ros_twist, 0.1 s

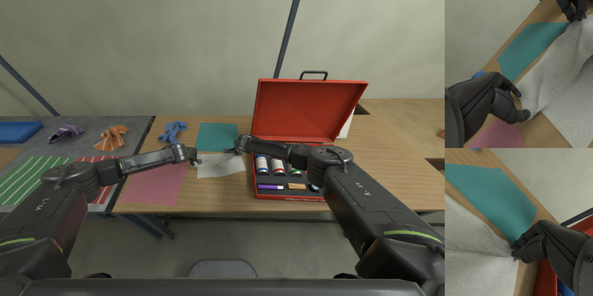R 639 -76 18, 0 0 -100, 100 3 0, 0, tips 12 34 104, 19 42 105, 4 41 105, -11 38 102, -24 40 92. L 586 145 18, 0 0 -100, -99 13 0, 18, tips 12 -18 104, 13 -61 105, 5 -36 62, -8 -34 55, -18 -33 50. Base. Head 0 49. Camera 133 1 642, 66 0 -75, 0 -100 0

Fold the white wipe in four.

right_twist: {linear: {x: 0.000, y: 0.000, z: 0.000}, angular: {x: 0.00, y: 0.00, z: 0.00}}
right_gripper: {position: 0.000}
right_thumb: {thumb_x: 0.000, thumb_y: 0.000, thumb_z: 0.000}
right_index: {index_x: 0.000, index_y: 0.000, index_z: 0.000}
right_middle: {middle_x: 0.000, middle_y: 0.000, middle_z: 0.000}
right_ring: {ring_x: 0.000, ring_y: 0.000, ring_z: 0.000}
right_little: {little_x: 0.000, little_y: 0.000, little_z: 0.000}
left_twist: {linear: {x: 0.001, y: -0.004, z: -0.014}, angular: {x: 0.00, y: 0.00, z: -0.21}}
left_gripper: {position: 0.018}
left_thumb: {thumb_x: 0.000, thumb_y: 0.000, thumb_z: 0.000}
left_index: {index_x: 0.000, index_y: 0.000, index_z: 0.000}
left_middle: {middle_x: 0.000, middle_y: 0.000, middle_z: 0.000}
left_ring: {ring_x: 0.000, ring_y: 0.000, ring_z: 0.000}
left_little: {little_x: 0.000, little_y: 0.000, little_z: 0.000}
cmd_vel: {linear: {x: 0.000, y: 0.000}, angular: {z: 0.00}}
head: {pan: 0.00, tilt: 0.00}
